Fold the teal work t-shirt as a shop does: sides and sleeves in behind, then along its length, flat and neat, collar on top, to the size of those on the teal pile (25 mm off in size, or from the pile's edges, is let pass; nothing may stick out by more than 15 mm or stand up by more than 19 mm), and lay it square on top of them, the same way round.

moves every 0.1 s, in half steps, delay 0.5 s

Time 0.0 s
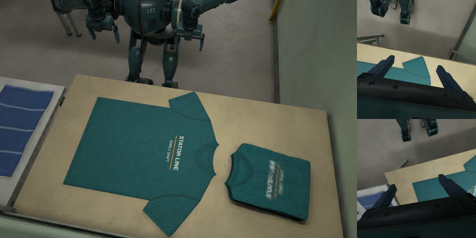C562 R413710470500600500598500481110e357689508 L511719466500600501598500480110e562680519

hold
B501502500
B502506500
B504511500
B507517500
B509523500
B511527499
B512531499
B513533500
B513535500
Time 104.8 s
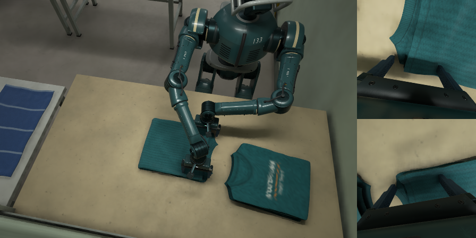C562 R522780325500598482402504519110e497706403 L534781380503600496402504520110e606709382

R504458499501500496460 L506458501500500498461
R511458506503500494467 L508458501501500496500
R515458510503500494500 L512458504499500494500
R518464513505500495500 L513464508
R518468513503500494500 L513470508499500496500
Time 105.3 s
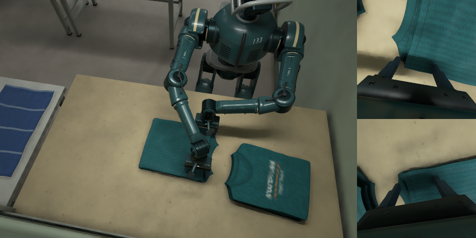C562 R523775325501598482402504519081e496703403 L535776380504600495402505519078e606706382

R516478513503500496500 L511478506
R511484510503500496500 L505486505501500496500
L504492503
hold
hold
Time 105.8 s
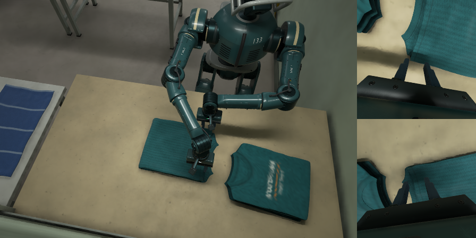C562 R526764327505599484402508519039e494697404 L538765381507600495402508519039e608699381

hold
B500499500
B500496500
R500500500 B500492500
B501487500
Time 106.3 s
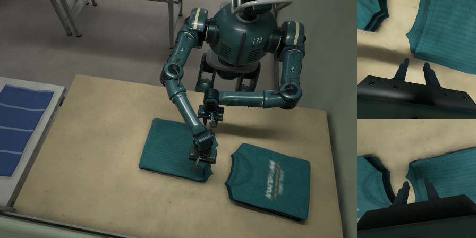C562 R529760329508599486402510519039e492695404 L539761382510599495402511519039e608697381

B501483500
B501479500
B501476499
B501473499
B502470500
B502467500
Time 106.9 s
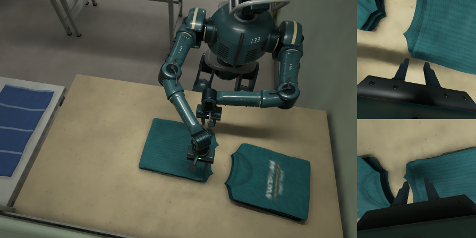C562 R526760329508599486402510519039e489695405 L536761382510599495402511519039e605697381

B502465499
B501464499
B502463500
B502463500
B502463500
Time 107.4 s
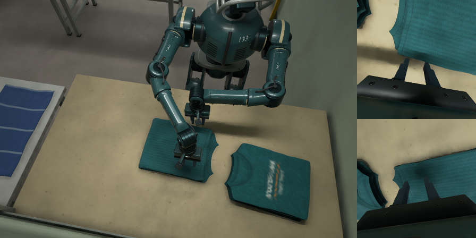C562 R512760332508599486402510519039e476695407 L522761384510599495403511520039e591697383

B502463499
B502464499
B501465499
B501467500
B501470500
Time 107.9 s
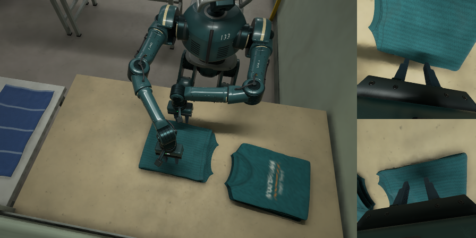C562 R492760334508599486403510520039e456695410 L503761387510599495403511520039e571697386

B502473500
B502476500
B501479500
B500483499
B500487499
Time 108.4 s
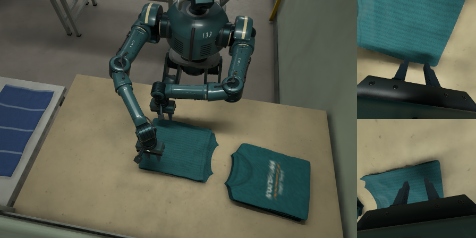C562 R472760338508599486403511520039e436695413 L483761390510599495403511520039e552697389

B501491500
hold
hold
hold
hold
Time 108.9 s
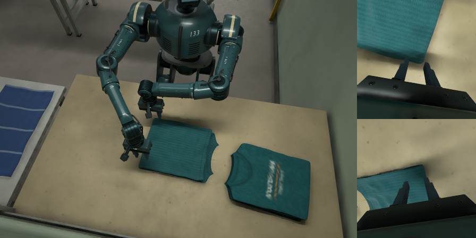C562 R459760340508599486403511520039e424695415 L470761392510599495403511520039e539697391

hold
R500504500 L500504500
R500510500 L500510500
R500518500498500498500 L502518500500500498500
R500522500 L502522502499500496500
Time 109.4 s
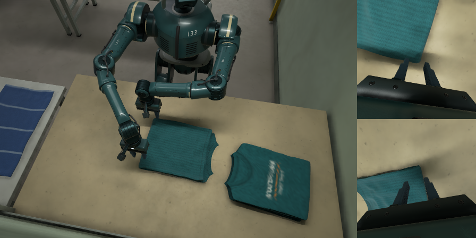C562 R457760340508599486403510520039e422695415 L468761392510599495403511520039e537697391

R500526500499500496500 L500526502499500496500
R502530500499500496500 L500530502
R500530498499500496500 L502532500499500496500
R500530498498500498500 L502530500
R500532500496500497500 L502530500499500496500
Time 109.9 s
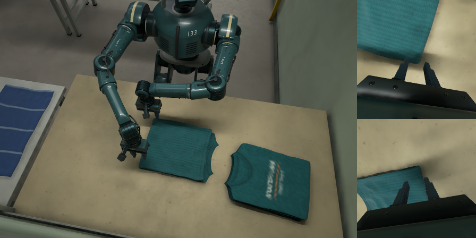C562 R457762340508599486403511520039e421696415 L468763393510599495403511520039e537698391

R500532500499500496500 L502532500
R500530500 L500532500500500498500
R502530500 L500530500
R502528500498500500500 L500528500
R500524500 L500524500
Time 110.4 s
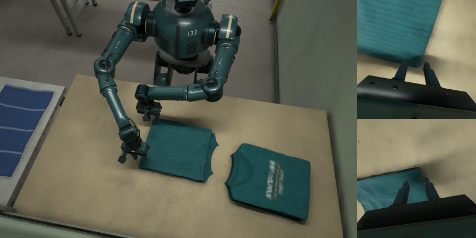C562 R458770340512598484403515520039e421701416 L469771393514599494403515520039e534702392

R498518500 L500518500
R500514500 L500512500
L500506500
L500504500
hold
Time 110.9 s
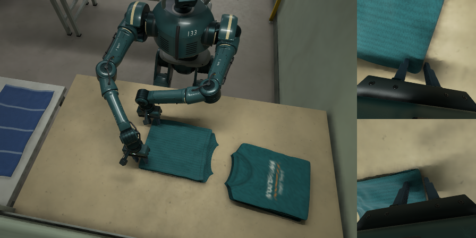C562 R458778340514598483403517520039e421706416 L469780393516599494403517520039e533707393

hold
R504502499500500498461 L504502499499500496461
R508504499499500492500 L509502497497500491500
R514504498496500483500 L513502496496498483500
R512502498495500477500 L515502496495498477500
R509504497495500477500 L510504498495500479500
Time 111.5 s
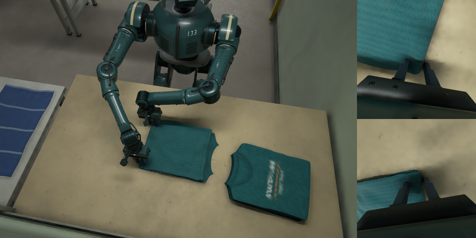C562 R458781340514598483403517520039e421708416 L469782393516598493403517520039e532708393

R504506499496500483500 L506504499498500486500
L504504501499500492500
L504506501
hold
hold
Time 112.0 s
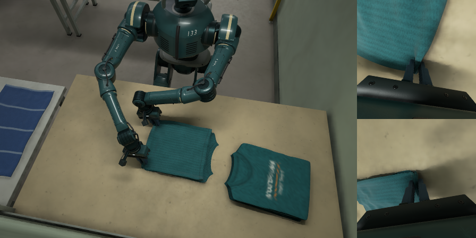C562 R461781339527594480407531519008e419710417 L471782392529595490407531518011e528707395

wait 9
R502500500 L502500500
R502490500 L502492500
R500478498 L504480501
R500466498 L502468500
R500456498 L502456500502500502500
R502452498 L502450500
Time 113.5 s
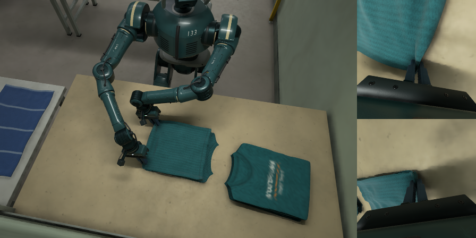C562 R461781339532592479408536518006e416711418 L472782392534593489408536518009e524707397

R502448498 L502450500500500502500
R502450498 L502450500499500504500
R502450498 L502450500501500506500
R504450499500500502500 L504450501501500506500
R504450499 L504450501501500506500
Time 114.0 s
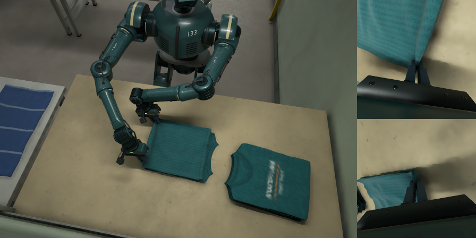C562 R461774339532593479408535518006e415707418 L472775392533594490408535519007e526703395

R506450499 L504450501499500506500
R506450499500500502500 L504450501499500506500
R505448497 L506450499501500506500
R504450499 L506450499501500506500
R504450499500500502500 L504450499499500506500
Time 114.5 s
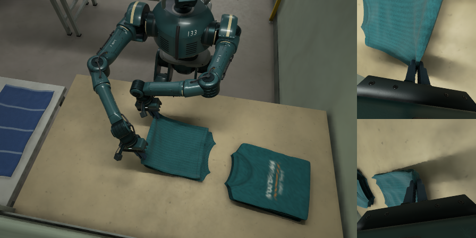C562 R462760339531593479408535518006e414700418 L473761392529595490407530519007e531696393

R504450499 L504450501499500506500
R502450498498502502500 L504450501499502508500
R502448498498502502500 L504450501499502508500e520462503
R500448498497502504500 L504448501499502506500e517448509
R500450498497502504500 L504450499497502506500
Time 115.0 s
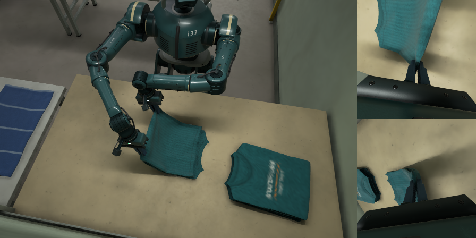C562 R463746338530593479408533518006e415693418 L474747392523597490405524519007e536688392

R500450498497504504500 L504450501497502506500
R500450498 L504450501497502508500
R500448500495502503500 L504448501497502508500
R502450498495502503500 L504450501499502506500
R500450500497504504500 L502450500497502506500
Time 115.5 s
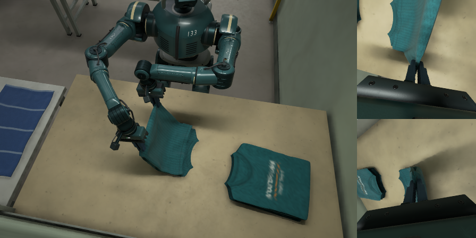C562 R464732338527594477407531519006e416686419 L475733392516598488404518520007e541678393

R500450498497504504500 L504450499497502508500e516464513
R498448500 L504448501497504508500e520454517
R500448500496504501500 L504448501497504506500e516462517
R498448500495506503500 L504448501497504506500
R496450499495506503500 L504448501495504505500
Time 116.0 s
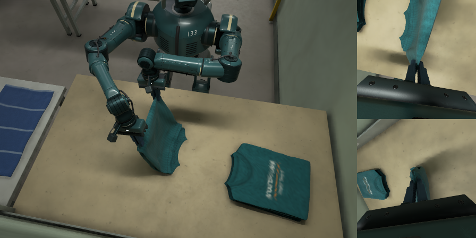C562 R464718338523594474407529521006e418679419 L477719392510598485403513522007e546671394

R496450499495506503500 L504450499495504507500
R496454499 L504454501495504505500
R496460499498504502500 L504460499497504504500
R496472499498504502500 L502470498497504504500
R496480499 L502480500
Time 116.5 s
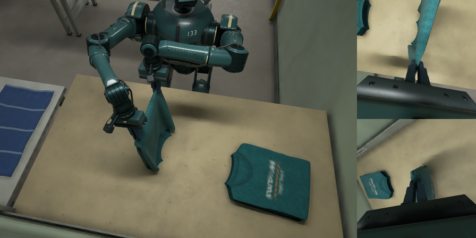C562 R464704338520594471407527524006e422672420 L478705392503598482403508524007e550662398

R498490500498502502500 L500490500
L500496500500500502500
hold
hold
hold
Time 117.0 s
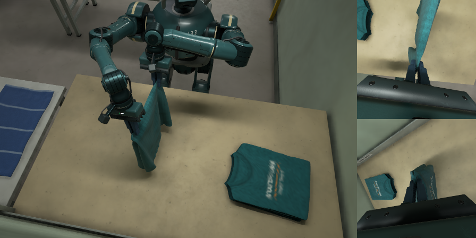C562 R463693338517593468407526527006e425666422 L479694391498598478404504528007e552658400

hold
hold
hold
hold
hold
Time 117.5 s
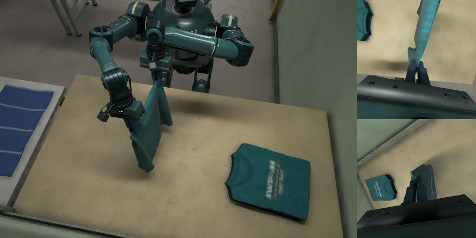C562 R463691338516593467407526527006e426666422 L479693391497597478404503528007e553657400

hold
R500500502502498498500 L499500504506500499500
R502502502505498495500 L501502504513500496500e495494503
R502504502505498495500 L501502504515500496500
R501504504505498495500 L501502504513500496500e495492505
R501502504505498495500 L501504506515500496500
R499502504505498495500 L501502504515500496500e493494505
R500502502505498495500 L501502504515500496500
R500502502505500495500 L501502504513500496500e493494505
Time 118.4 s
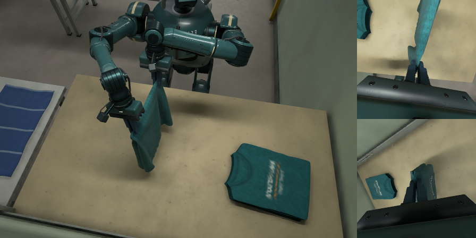C562 R463692339518593469408527527006e426666422 L479693392499598482404504528007e552657401

L500502502509500497500
R502500502
hold
hold
hold
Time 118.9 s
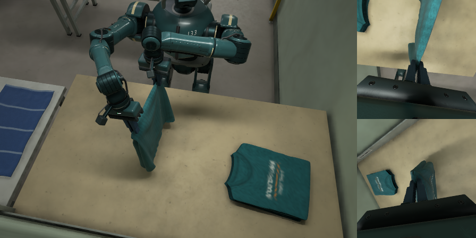C562 R463693340523594474408530526006e426667421 L479694393502600496404503528007e550656402

hold
hold
hold
hold
hold
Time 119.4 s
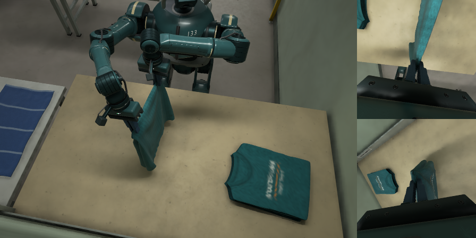C562 R463693340524594475409531527006e426668421 L479694393504600499404504528007e549656402

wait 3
B500502500
B501507500
B502513500
R502500498 B504520500
L502498500 B505526500
B505530500
B505532500
B505533500
B505533500
B505532500
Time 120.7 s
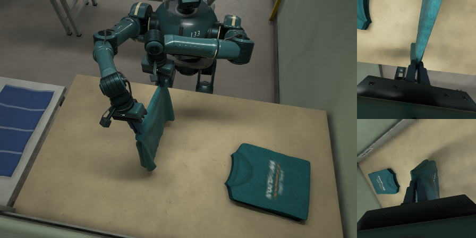C562 R468693338524594475409531527006e431668419 L484694391504600499404504528007e554656400

B505528501
B504523501
B503517500
B502510499
hold
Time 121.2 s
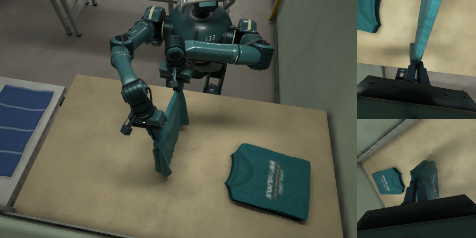C562 R484693332524594475409531527006e448668412 L500694385504600499404504528007e571655394

L498500502 B500501500
hold
B500502500
B501504500
B501505500
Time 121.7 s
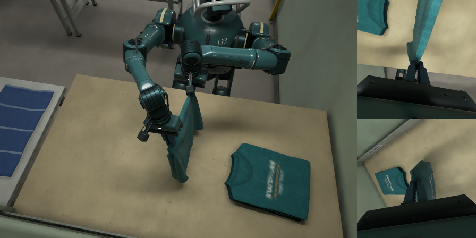C562 R496693328524594475409531527006e459668408 L512694380503600499404503528007e582655390

B501505500
B501506500
B501507500
B501507500
B501508500
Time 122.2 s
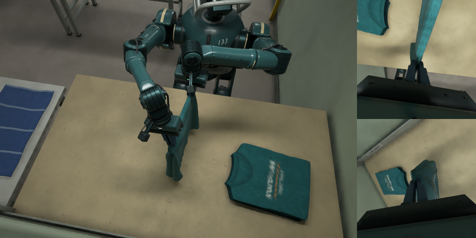C562 R496693327524594475409531527006e459668408 L512694380504600499404504528007e583655389

B501508500
B502509500
B502510501
B502510500
B501510500
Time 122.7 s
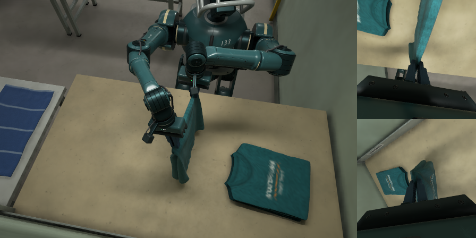C562 R499693326524594475409531527006e463668407 L515694379504600499404504528007e586655388

B501510500
B502510500
B502511500
B502511500
B502510500
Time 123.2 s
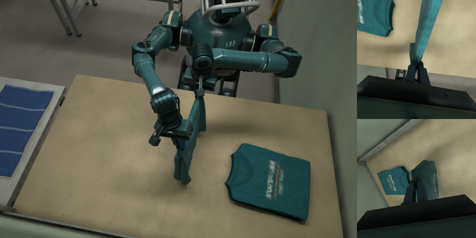C562 R504693324524594475409531527006e467668405 L520694377504600499404504528007e591655386

B502510500
B501510500
B501510500
B502509500
B502509500
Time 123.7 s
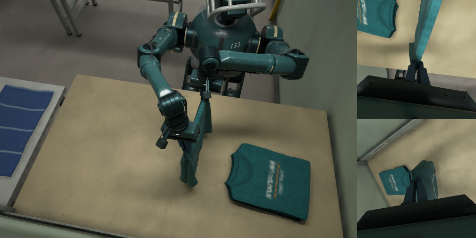C562 R510693322524594475409531527006e473668403 L526694375504600499404504528007e596655384

B501508500
B501508500
B501507500
B501506500
B501505500
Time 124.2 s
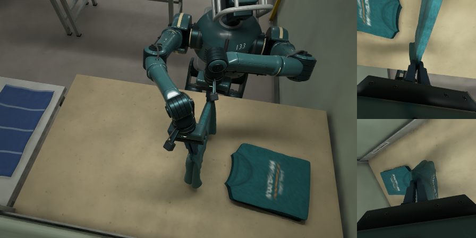C562 R515693320524594475409531527006e478668401 L531694373504600499404504528007e601655382

B501505500
B501504500
B501503500
hold
hold
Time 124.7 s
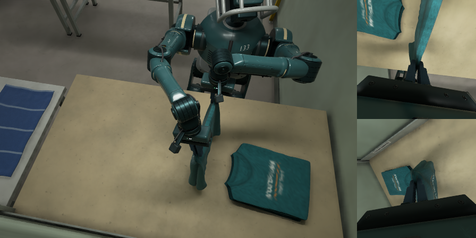C562 R519693319524594475409531527006e482668399 L535694372504600499404504528007e605655381

hold
hold
hold
R500500500 L500500500
hold
